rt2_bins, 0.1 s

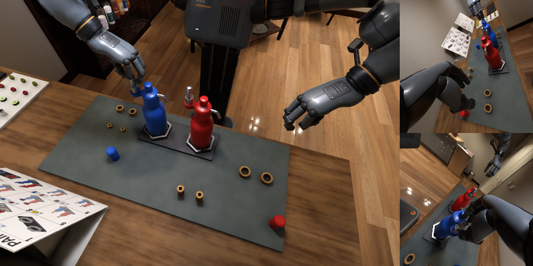R 512 -168 298, -1 1 -100, 1 100 1, 30, tips 17 24 124, 26 70 124, 6 70 125, -13 40 66. L 538 319 308, 0 0 -100, -51 86 0, 38, tips 17 -20 123, 26 -74 125, 6 -74 125, -13 -40 67. Base. Camera 910 147 704, -54 -13 -83, -28 96 4

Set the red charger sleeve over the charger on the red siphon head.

0 127 128 135 128 128 128 175 128 128 128 128 128 128 128 128 128 128 128 128 128 128 128 128 128 128 156 128 128 128 128 128 128 128 128 128 128 128 128 128 128 128
